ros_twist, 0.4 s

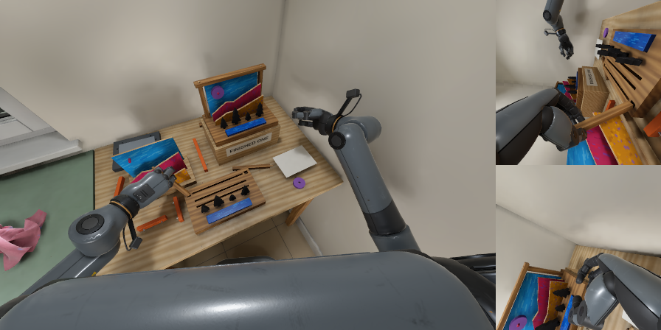R 582 -192 219, 42 90 -15, 71 -43 -56, 11, tips 18 27 107, 26 66 109, 6 44 75, -13 40 67. L 409 236 140, 76 15 -63, -41 86 -29, 8, tips 17 -36 123, 25 -61 124, 6 -60 124, -14 -43 56. Base. Head -4 57. Camera 119 -5 638, 54 -4 -84, -8 -100 0

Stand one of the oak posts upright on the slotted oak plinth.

right_twist: {linear: {x: 0.000, y: 0.000, z: 0.000}, angular: {x: 0.00, y: 0.00, z: 0.00}}
right_gripper: {position: 0.012}
right_thumb: {thumb_x: 0.000, thumb_y: 0.000, thumb_z: 0.000}
right_index: {index_x: 0.000, index_y: 0.000, index_z: 0.000}
right_middle: {middle_x: 0.000, middle_y: 0.000, middle_z: 0.000}
right_ring: {ring_x: 0.000, ring_y: 0.000, ring_z: 0.000}
left_twist: {linear: {x: -0.010, y: -0.021, z: 0.004}, angular: {x: 0.20, y: -0.10, z: 0.03}}
left_gripper: {position: 0.000}
left_thumb: {thumb_x: 0.000, thumb_y: 0.000, thumb_z: 0.000}
left_index: {index_x: 0.000, index_y: 0.000, index_z: 0.000}
left_middle: {middle_x: 0.000, middle_y: 0.000, middle_z: 0.000}
left_ring: {ring_x: 0.000, ring_y: 0.000, ring_z: 0.000}
cmd_vel: {linear: {x: 0.000, y: 0.000}, angular: {z: 0.000}}
head: {pan: 0.00, tilt: 0.00}
